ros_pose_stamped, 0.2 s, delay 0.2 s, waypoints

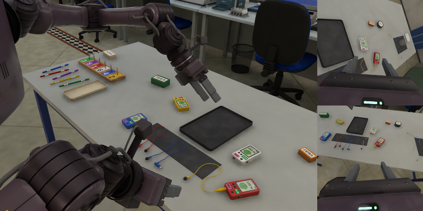R 487 -62 203, 38 60 -70, 88 -47 8, 64. L 596 276 219, 64 -17 -75, 32 -82 46, 73. Camera 530 -456 636, -10 84 -53, 99 12 0
right_pose: {position: {x: 0.4868, y: -0.0620, z: 0.2028}, orientation: {x: -0.782, y: -0.488, z: -0.350, w: 0.167}}
right_gripper: {position: 0.0639}
left_pose: {position: {x: 0.5956, y: 0.2757, z: 0.2187}, orientation: {x: 0.905, y: 0.239, z: 0.305, w: 0.177}}
left_gripper: {position: 0.0730}

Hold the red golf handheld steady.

right_pose: {position: {x: 0.5097, y: -0.0473, z: 0.1708}, orientation: {x: -0.841, y: -0.428, z: -0.311, w: 0.109}}
right_gripper: {position: 0.0599}
left_pose: {position: {x: 0.6412, y: 0.1865, z: 0.1646}, orientation: {x: 0.931, y: 0.207, z: 0.295, w: 0.065}}
left_gripper: {position: 0.0700}
